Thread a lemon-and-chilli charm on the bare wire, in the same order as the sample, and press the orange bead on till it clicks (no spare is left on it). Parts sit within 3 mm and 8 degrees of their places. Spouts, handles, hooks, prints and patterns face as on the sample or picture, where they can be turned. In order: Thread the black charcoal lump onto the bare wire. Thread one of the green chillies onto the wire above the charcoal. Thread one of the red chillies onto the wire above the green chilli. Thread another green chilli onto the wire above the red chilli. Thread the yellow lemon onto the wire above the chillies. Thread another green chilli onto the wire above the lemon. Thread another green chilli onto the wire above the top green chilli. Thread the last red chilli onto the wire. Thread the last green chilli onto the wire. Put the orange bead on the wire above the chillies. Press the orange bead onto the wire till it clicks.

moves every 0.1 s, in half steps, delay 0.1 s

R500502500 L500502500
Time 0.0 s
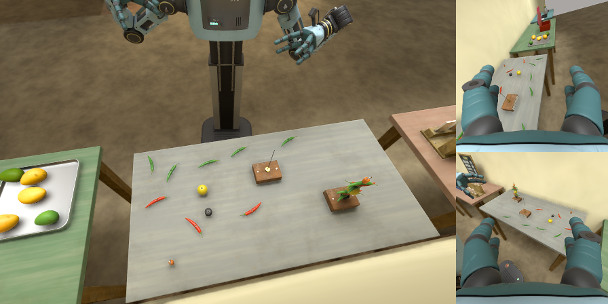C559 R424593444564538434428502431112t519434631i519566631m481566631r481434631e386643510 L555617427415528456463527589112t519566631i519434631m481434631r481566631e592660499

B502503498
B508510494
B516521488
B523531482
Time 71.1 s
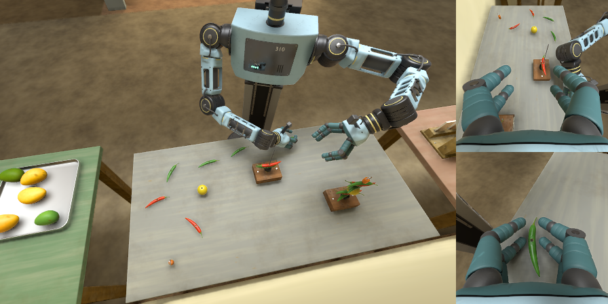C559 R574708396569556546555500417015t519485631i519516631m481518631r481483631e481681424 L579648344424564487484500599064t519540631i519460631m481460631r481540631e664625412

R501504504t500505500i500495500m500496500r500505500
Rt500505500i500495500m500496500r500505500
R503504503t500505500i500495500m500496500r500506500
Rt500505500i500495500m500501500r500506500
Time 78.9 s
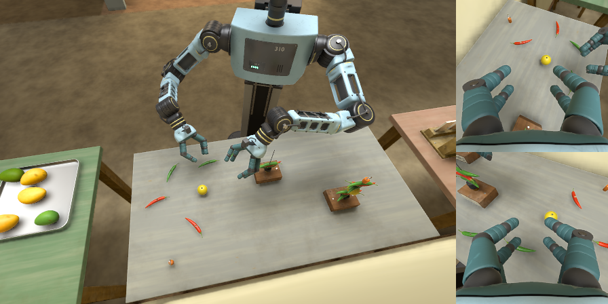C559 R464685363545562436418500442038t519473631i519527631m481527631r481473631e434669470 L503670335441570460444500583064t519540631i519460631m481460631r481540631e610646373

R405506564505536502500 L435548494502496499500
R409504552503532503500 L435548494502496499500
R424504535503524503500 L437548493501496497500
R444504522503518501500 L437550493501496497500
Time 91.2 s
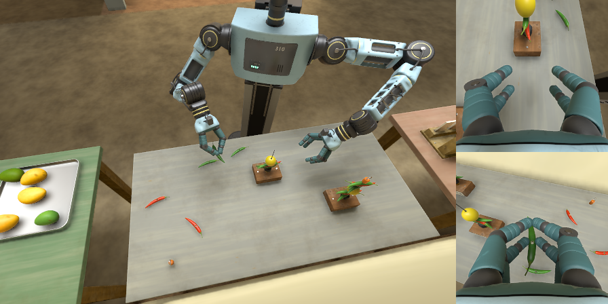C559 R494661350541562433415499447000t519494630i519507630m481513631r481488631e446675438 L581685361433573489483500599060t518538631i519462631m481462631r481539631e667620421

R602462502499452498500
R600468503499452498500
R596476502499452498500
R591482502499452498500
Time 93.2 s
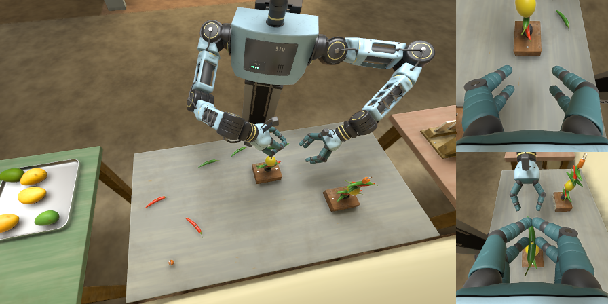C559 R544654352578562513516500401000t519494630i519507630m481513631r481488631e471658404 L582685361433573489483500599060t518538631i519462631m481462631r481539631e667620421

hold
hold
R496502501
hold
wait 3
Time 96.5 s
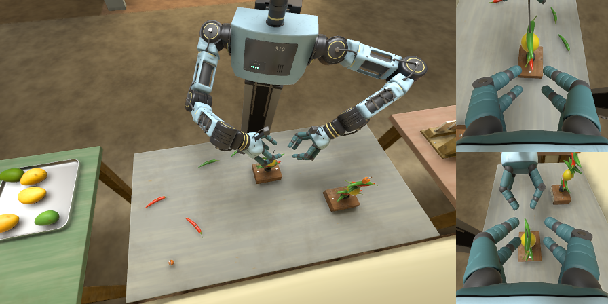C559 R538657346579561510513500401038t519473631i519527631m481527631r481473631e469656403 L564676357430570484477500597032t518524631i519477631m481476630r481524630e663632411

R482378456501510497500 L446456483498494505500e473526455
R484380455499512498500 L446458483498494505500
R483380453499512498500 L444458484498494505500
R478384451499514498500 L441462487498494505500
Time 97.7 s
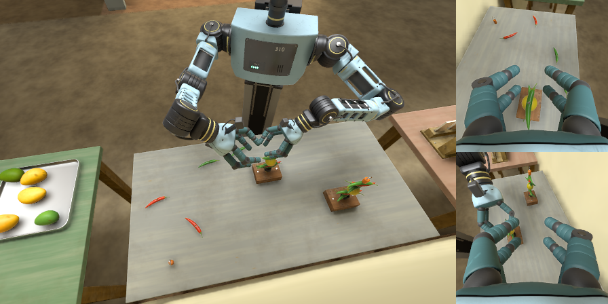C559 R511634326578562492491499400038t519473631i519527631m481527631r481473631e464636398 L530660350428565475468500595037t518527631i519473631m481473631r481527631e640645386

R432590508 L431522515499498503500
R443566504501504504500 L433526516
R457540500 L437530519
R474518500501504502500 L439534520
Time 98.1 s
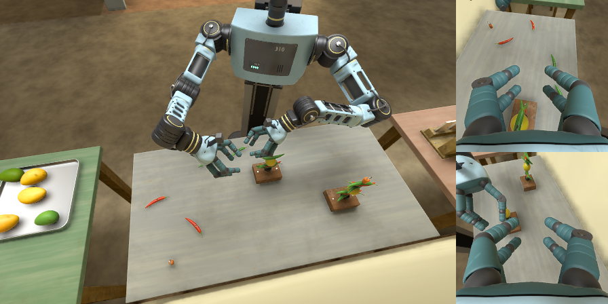C559 R501646327577563491489500401038t519473631i519527631m481527631r481473631e458643402 L519663352428564475467500594037t518527631i519473631m481473631r481527631e630650381

R489508500501502502500 L439536520499500503500e452522487
L442540521
L444540521
R501500504 L446544522
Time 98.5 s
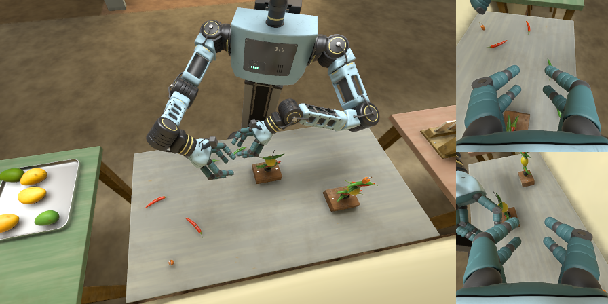C559 R499648326576564490487500401038t519473631i519527631m481527631r481473631e458643402 L508670356427564475467500594037t518527631i519473631m481473631r481527631e621654380

L444544522
L446546522
L446546522
L448548521499500503500
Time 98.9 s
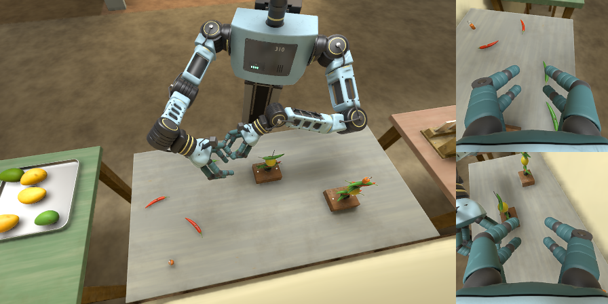C559 R499648326576564490487500401038t519473631i519527631m481527631r481473631e458643402 L498678359427563475467500594037t518527631i519473631m481473631r481527631e612659380

L450550520
L452552519
L452552519e459520510
L454552519
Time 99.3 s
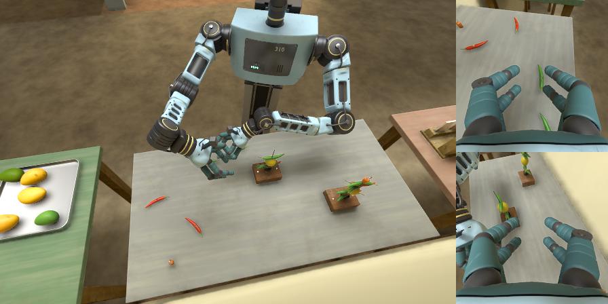C559 R499648326576564490487500401038t519473631i519527631m481527631r481473631e458643402 L490686362426563475467500594037t518527631i519473631m481473631r481527631e605664382

L455552516
L458552515
L461546511499500503500
L471538508
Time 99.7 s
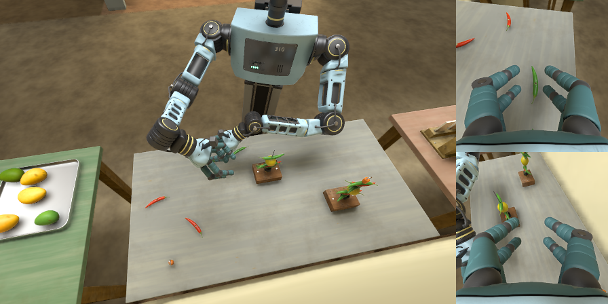C559 R499648326576564490487500401038t519473631i519527631m481527631r481473631e458643402 L481695365426563474467500594037t518527631i519473631m481473631r481527631e598667384

L479532506499498503500
L486524502
L490518502
L494512500
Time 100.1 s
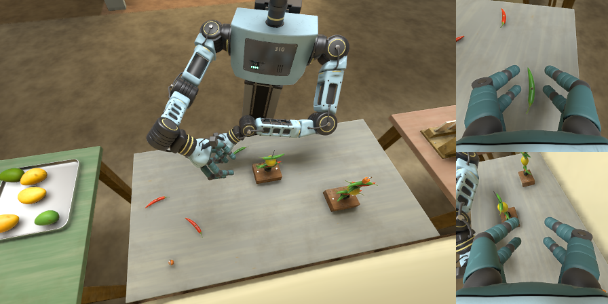C559 R499648326576564490487500401038t519473631i519527631m481527631r481473631e458643402 L478700365426562474466500594037t518527631i519473631m481473631r481527631e594669387

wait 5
R503500501
hold
hold
hold
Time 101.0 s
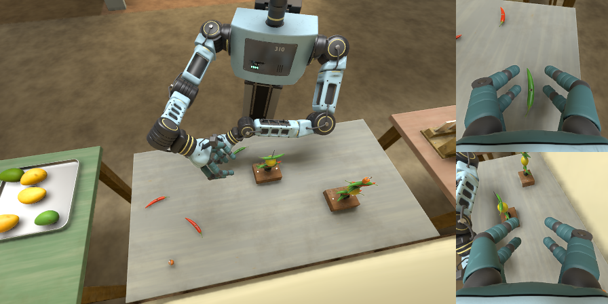C559 R499647326576564490488500401038t519473631i519527631m481527631r481473631e458643402 L477701365426562474466500594037t518527631i519473631m481473631r481527631e594670387

L500512500t500494500i500505500m500505500r500495500
L497524499498498501500
L497534499t500494500i500505500
L497534499t500494500i500505500m500505500r500495500e494506507
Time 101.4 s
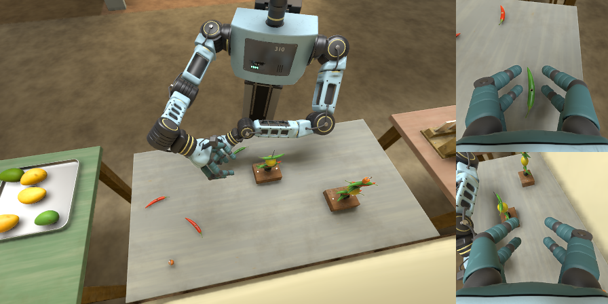C559 R499647326576564490487500401038t519473631i519527631m481527631r481473631e458643402 L477705365426561473466500594026t518521631i519478631m481478631r481522631e593671388

L498530501t500494500i500505500m500504500r500496500
L498522501t500494500i500505500m500504500r500496500
Lt500494500i500505500m500504500r500496500
L498506501t500494500i500505500m500504500r500496500
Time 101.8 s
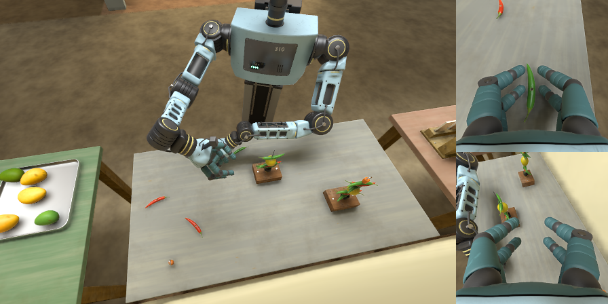C559 R499647326576564490487500401038t519473631i519527631m481527631r481473631e458643402 L476708365426561473466500594015t518514631i519483631m481482631r481519631e593671389

Lt500494500i500505500m500504500r500496500
L499504498t500494500i500505500m500504500r500496500
R501502502 L499504498t500494500i500505500m500505500r500496500
L499504498i500505500r500495500
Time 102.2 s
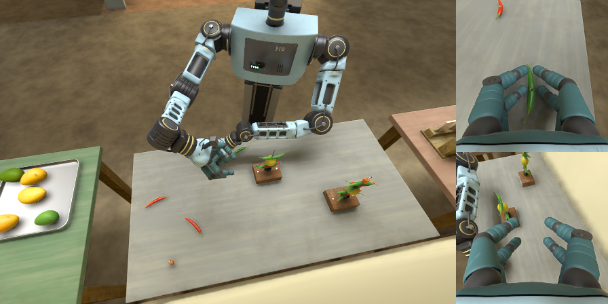C559 R499647326576564490487500401038t519473631i519527631m481527631r481473631e458643402 L476708365426561473466500594002t518507631i519489631m481486631r481516631e592671389

L497504499i500505500m500505500r500501500
Li500505500m500505500r500501500
L497506499t500497499i500503499m500503499r500497499
L498502501t500494497i500508496m500507497r500491497
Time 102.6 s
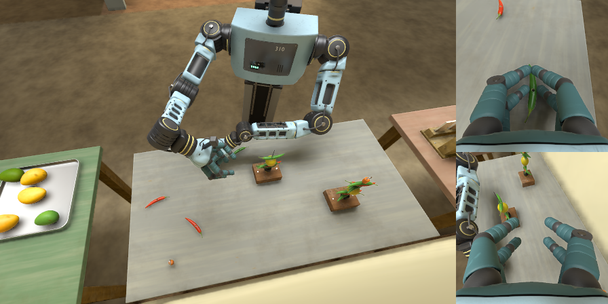C559 R499648326576564490487500401038t519473631i519527631m481527631r481473631e458643402 L475708364426561473466500594000t518505632i519492632m481489631r481516631e592671389

L503490501t500495498i500505497m500503498r500493498
L511472500t500496498
L530446499i500504498
L549426499e550474473
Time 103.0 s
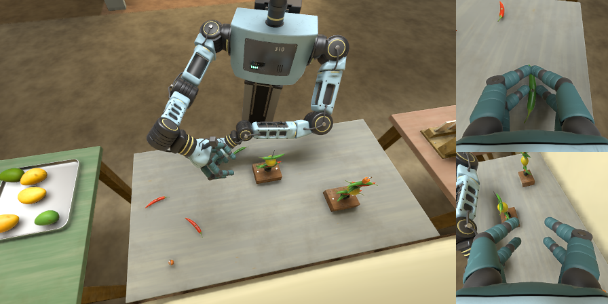C559 R499648326576564490487500401038t519473631i519527631m481527631r481473631e458643402 L477703364426561472465500594000t518504631i519492631m481488631r481514631e594670388

R503500503 L568414498
L578410495
L584412494t500497499r500496499
L585414492i500504498
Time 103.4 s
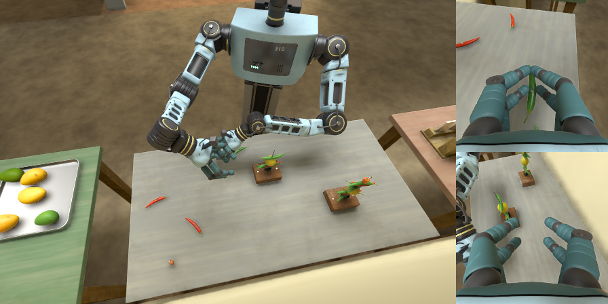C559 R499648326576564490488500401038t519473631i519527631m481527631r481473631e458643402 L490688363426561472465501594000t518504631i519491631m481488631r481514631e606665383

L587416491502502499500t500498499
L586416489502504499500e580448485
L587416486500508500500
L586414483500510500500
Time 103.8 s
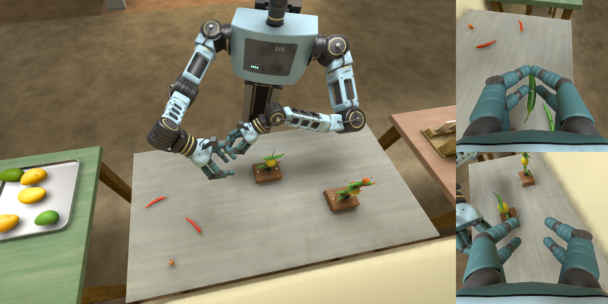C559 R499648326576564490488500401038t519473631i519527631m481527631r481473631e458643402 L506672360425561474468500595000t518504631i519491631m481488631r481514631e620657381

L586416478500512500500
L587420476500512500500
L592428471500514500500
L598438469500516500500
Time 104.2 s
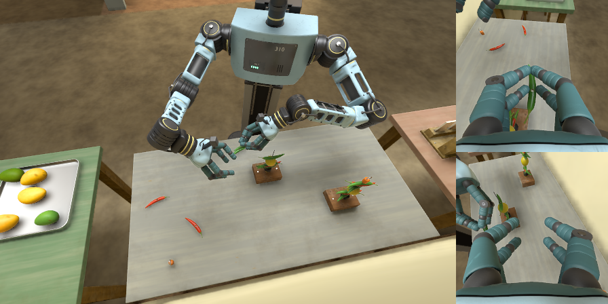C559 R499647326576564490488500401038t519473631i519527631m481527631r481473631e458643402 L520659357424561479474500597000t518504631i519491631m481488631r481514631e634648382

L600456470500516500500
L597474474500514500500
L579492481500510500500
L557502486
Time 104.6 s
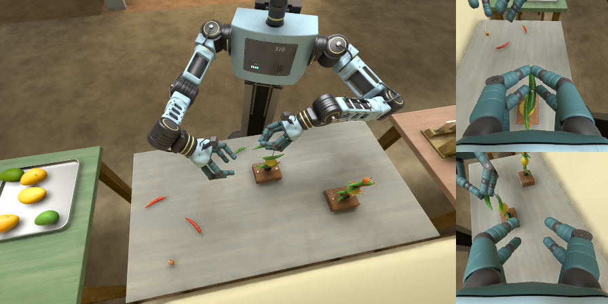C559 R499647326576564490488500401038t519473631i519527631m481527631r481473631e458643402 L536654352422561485482500598000t518504631i519491631m481488631r481514631e646642390

L532506494500504500500i500503498
hold
hold
hold
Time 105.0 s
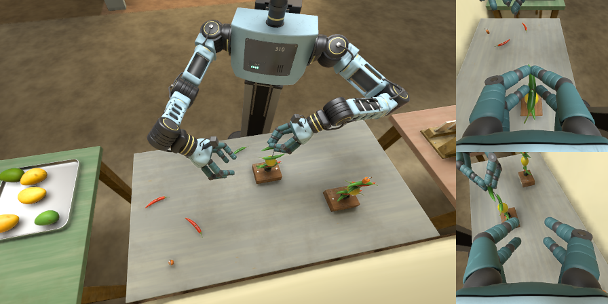C559 R499647326576564490487500401038t519473631i519527631m481527631r481473631e458643402 L540654351422561487484500599000t518504631i519491630m481488631r481514631e648642392

L502510499
L502518499
L502526499
L500526500
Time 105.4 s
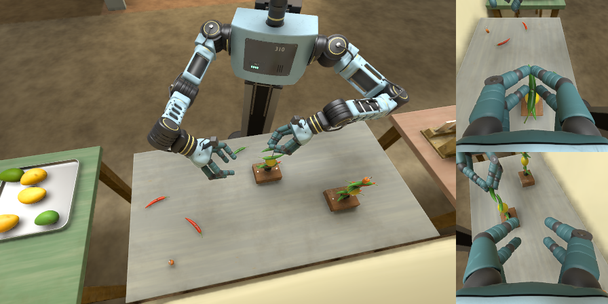C559 R499647326576564490487500401038t519473631i519527631m481527631r481473631e458643402 L540657350422561487484500599000t518504631i519491630m481488631r481514631e649642392

L501528502
L501532502
L501548502e503506507
L501562502
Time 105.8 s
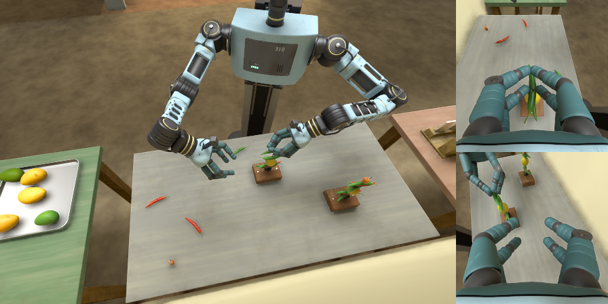C559 R499647327576564490487500401038t519473631i519527631m481527631r481473631e458643402 L540662350422561487484500599000t518504631i519491630m481488631r481514631e649644394

L501560502
L499548503
L499528503
hold
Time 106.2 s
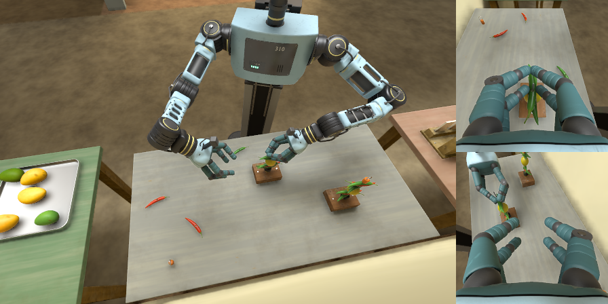C559 R499648326576564490487500401038t519473631i519527631m481527631r481473631e458643402 L540671350422561487484500599000t518504631i519491630m481488631r481514631e649645395

L501504502
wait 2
Lt500501499i500502499m500503499r500497499
L501500502t500510501i500493501m500496500r500504500
L501498502t500521501i500484501m500488501r500511501
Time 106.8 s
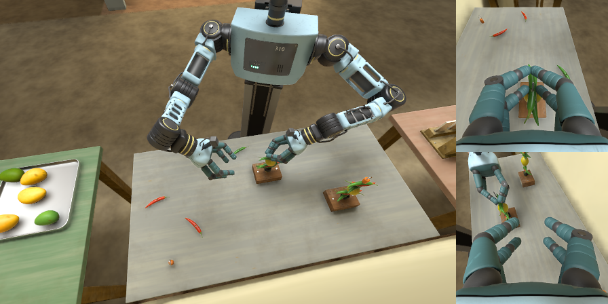C559 R499647326576564490487500401038t519473631i519527631m481527631r481473631e458643402 L540671350422561487484500599000t518507631i519490630m481487631r481515631e650645395

L501496502t500522500i500481500m500486500r500512500
L510486504i500486500m500488500r500510500
L523472508i500493500
L536446514500502500500t500502500m500497500
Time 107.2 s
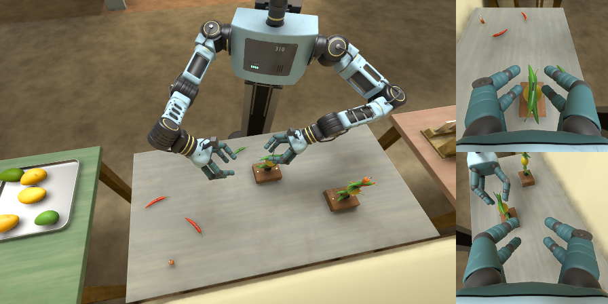C559 R499648326576564490488500401038t519473631i519527631m481527631r481473631e458643402 L543668351422561487484500599039t518528631i519473631m481473631r481527631e651644396

L533424519500504500500
L499410524501506497500t500499500i500501500
L458410530501510497500
L418428537501510497500
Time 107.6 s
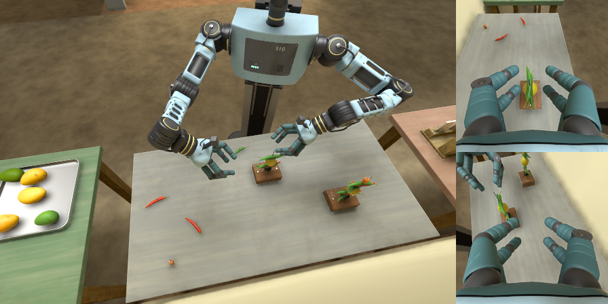C559 R499647327576564490487500401038t519473631i519527631m481527631r481473631e458643402 L542653355422562490487500599038t518528631i519473631m481473631r481527631e651640395

L397454544500510500500
L389482556e417512434
L391506566498506501500e419512444
L401530577
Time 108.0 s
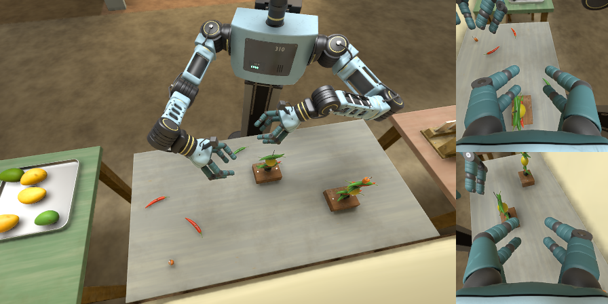C559 R499647326576564490487500401038t519473631i519527631m481527631r481473631e458643402 L523650364422563493492500600038t518527631i519473631m481473631r481527631e637642383

L411548584
L426562588501498502500
L439572594501496502500
L450580596501494502500
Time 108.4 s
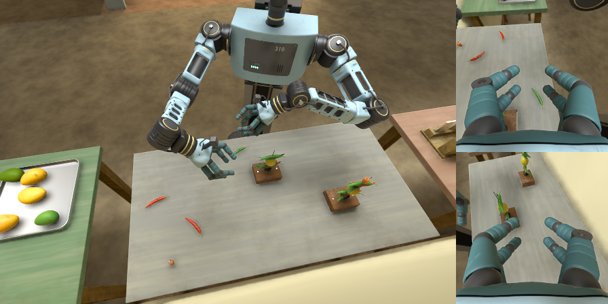C559 R499648326576564490488500401038t519473631i519527631m481527631r481473631e458643402 L510660379422562492490500600038t518527631i519473631m481473631r481527631e626648379

L458582594
L465586594501494502500
L469588594500494500500
L474588595500492500500
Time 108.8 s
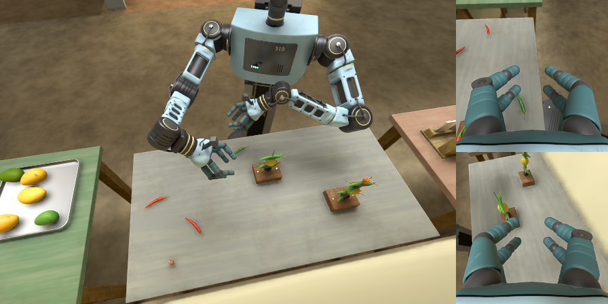C559 R499648326576564490488500401038t519473631i519527631m481527631r481473631e458643402 L504673393422562490487500599038t518527631i519473631m481473631r481527631e618660382

L475586594498494501500e461570542
L477584591500494500500e465566547
L478578584500494500500e467560548
L483560570500494500500e472548542
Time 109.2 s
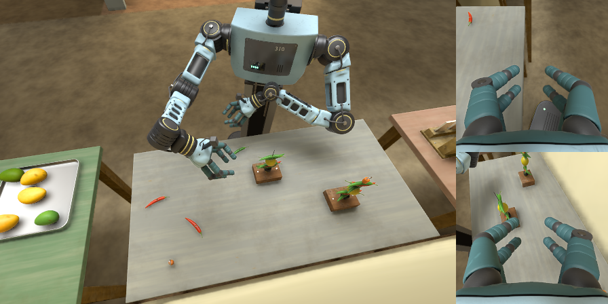C559 R499647326576564490488500401038t519473631i519527631m481527631r481473631e458643402 L500688409423562487483500599038t518527631i519473631m481473631r481527631e612672390

L486540551
L492522529
hold
hold
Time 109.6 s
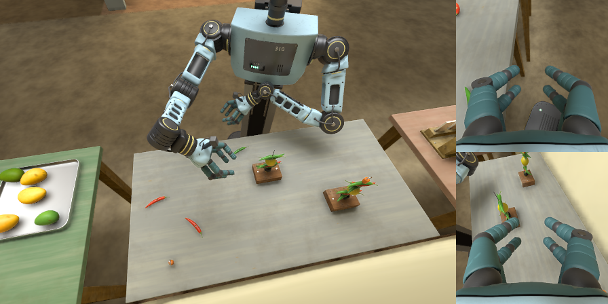C559 R499647326576564490488500401038t519473631i519527631m481527631r481473631e458643402 L498693415423562486482500598038t518527631i519473631m481473631r481527631e609676394

hold
B500500501
B503499509
B509497524
B515494541
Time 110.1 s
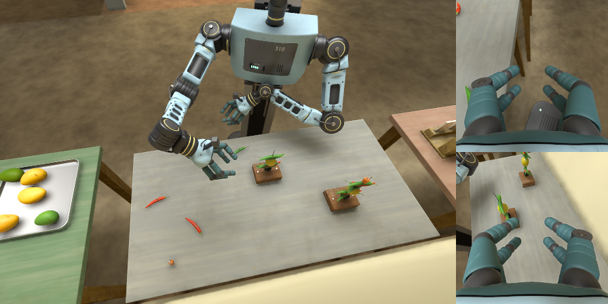C559 R504647323576564494492500400038t519473631i519527631m481527631r481473631e459643398 L499693412423562482477500597038t518527631i519473631m481473631r481527631e610676395

B520493555
B524492565
B526492571
B526491571
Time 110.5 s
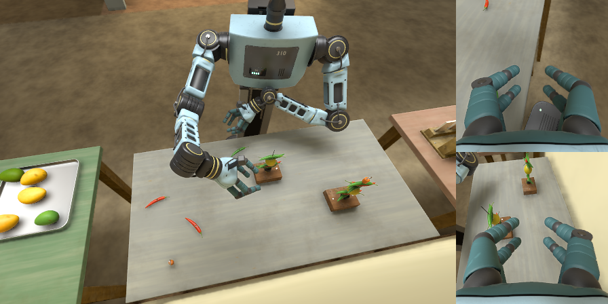C559 R524648310576564506508500400038t519473631i519527631m481527631r481473631e468643375 L504693396427562470462500592038t518527631i519473631m481473631r481527631e617676398

B524492567
B521493558
B516495545
B510496528
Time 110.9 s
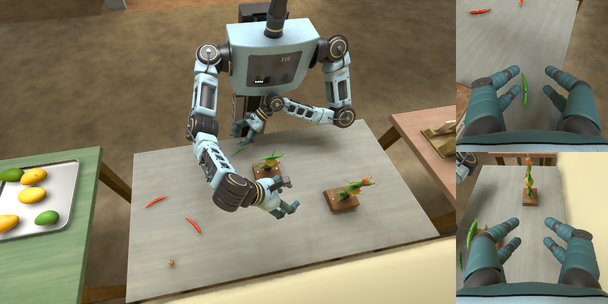C559 R546648300574564519525500403038t519473631i519527631m481527631r481473631e480643355 L512693382434562458447500585038t518527631i519473631m481473631r481527631e623676403

B504498512
hold
hold
hold
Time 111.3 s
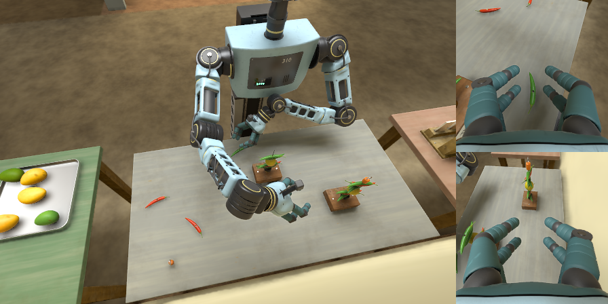C559 R549647299574564521527500404038t519473631i519527631m481527631r481473631e482643353 L513693381434562457445500584038t518527631i519473631m481473631r481527631e624676404

hold
R481512501500506500500 L501520504
R458524504500514500500 L506536509
R427540506500526500500 L526538517499500503500
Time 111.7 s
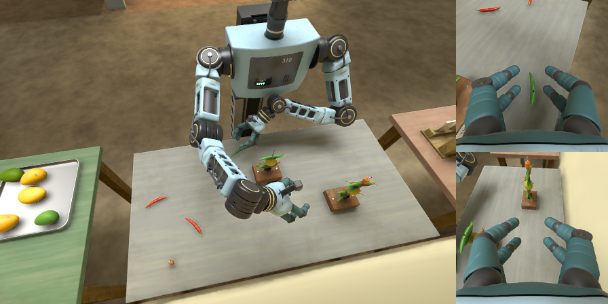C559 R546649299574564518524500403038t519473631i519527631m481527631r481473631e479645354 L514695381434562457445500584038t518527631i519473631m481473631r481527631e624677405

R405552506500534500500 L540526525
R393558507500540500500 L519510514e523496514
R389560508499542498500 L482504499500502500500e483500485
R386562507501544497500 L462510485501502497500
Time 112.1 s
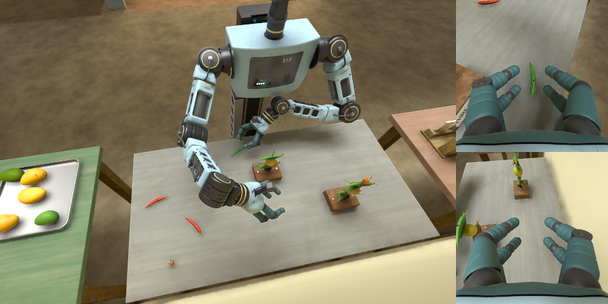C559 R527659300577564498498499400038t519473631i519527631m481527631r481473631e463658363 L516698382433561457445500584038t518527631i519473631m481473631r481527631e628677409

R385564503501542497500 L466518486
R389564502502542499500 L484516492
R390566501500540500500
R392568500500542500500 L501504502
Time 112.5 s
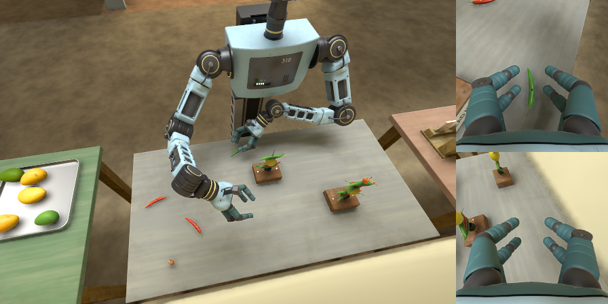C559 R509669299575563481475500403038t519473631i519527631m481527631r481473631e449666377 L512701381434562458446500584038t518527631i519473631m481473631r481527631e624677406

R392570499500542500500
R393570496500542500500
R392572494500540500500
R396574493499540498500
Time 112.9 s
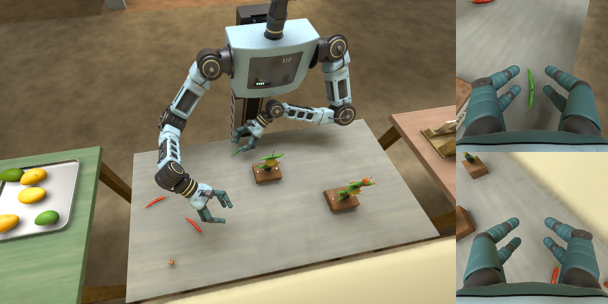C559 R490681298569563463452500412038t519473631i519527631m481527631r481473631e441670390 L512701381434562458446500584038t518527631i519473631m481473631r481527631e624677406

R397576492500540500500
R406578491498540501500
R416576489498536501500
R441566487498530501500
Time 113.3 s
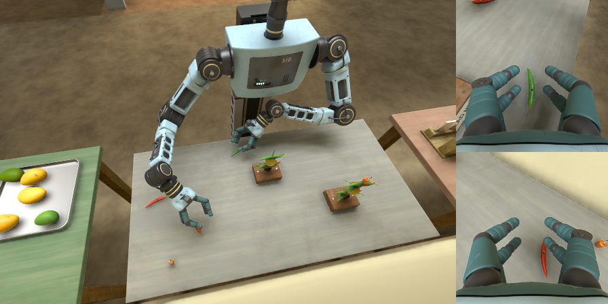C559 R473694296559562447433500426038t519473631i519527631m481527631r481473631e440673400 L512701381434562458446500584038t518527631i519473631m481473631r481527631e624677406

R465550488500520500500
R486532493
hold
hold
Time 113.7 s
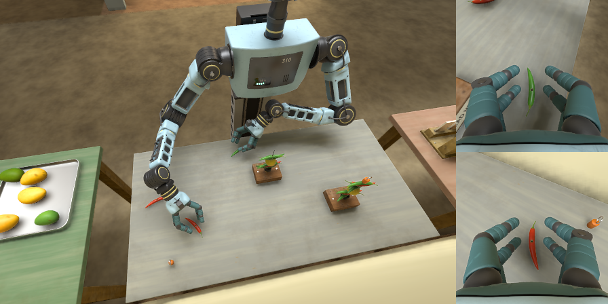C559 R468701294554562443427500432038t519473631i519527631m481527631r481473631e441675402 L512701381434562458446500584038t518527631i519473631m481473631r481527631e624677406

hold
R503500501
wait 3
R503500501
hold
hold
R502512499500498500500t500506500i500494500m500496500r500505500
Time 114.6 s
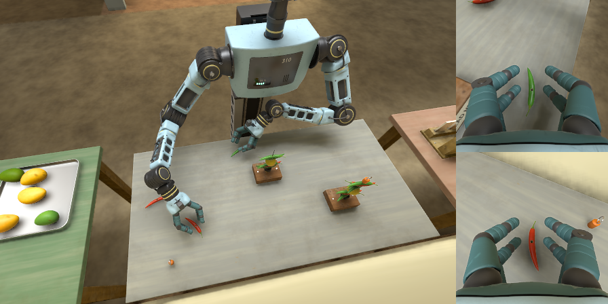C559 R468701294554562443427500432037t519473631i519527631m481527631r481473631e441675401 L512701381434562458446500584038t518527631i519473631m481473631r481527631e624677406

R504524499500496500500
R506534498t500506500i500494500m500496500
R506534498t500506500i500494500m500496500r500505500
R504528499498498501500t500506500i500494500m500496500r500504500
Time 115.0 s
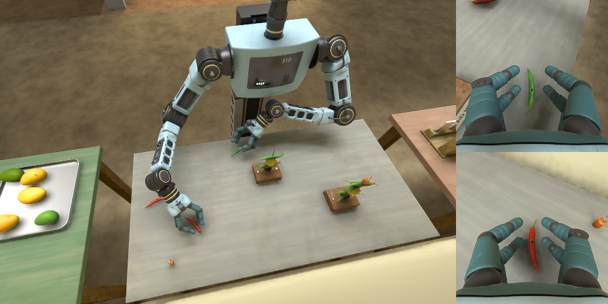C559 R469706293555562444428500430022t519481631i519520631m481522631r481479631e442676401 L512701381434562458446500584038t518527631i519473631m481473631r481527631e624677406

R502522499t500506500i500494500m500496501r500504501
R503512501t500506499i500494499m500496500r500504500
R503506501t500506500i500494500m500495500r500505500
R504506500t500505500i500495500m500495500r500506500
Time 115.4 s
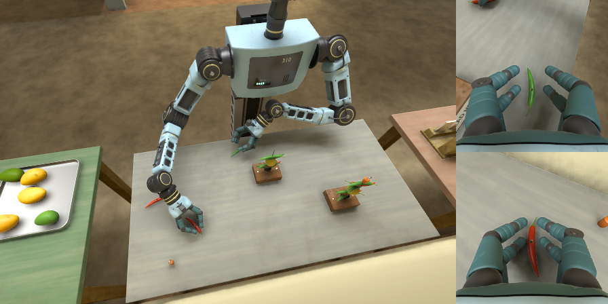C559 R469708293555561444429500430010t519488631i519514631m481519631r481482631e443676400 L512701381434562457446500584038t518527631i519473631m481473631r481527631e624677406

Rt500505500i500495500m500495500
Rt500505500i500495500m500495500r500505500
R501506497t500505500i500495500m500495500r500506500
R503506497i500495500m500495500
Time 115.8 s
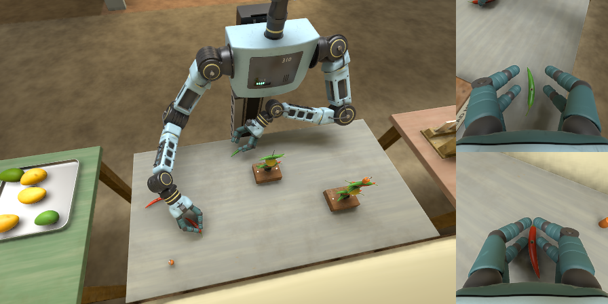C559 R470707293555561444429500430000t519494631i519508631m481513631r481486632e443676400 L512701381434562457446500584038t518527631i519473631m481473631r481527631e624677406

Ri500496500m500497500r500504500
Rt500503498i500495497m500495498r500506497
R504504499i500495497
R510490503500496500500
R517472510500490500500
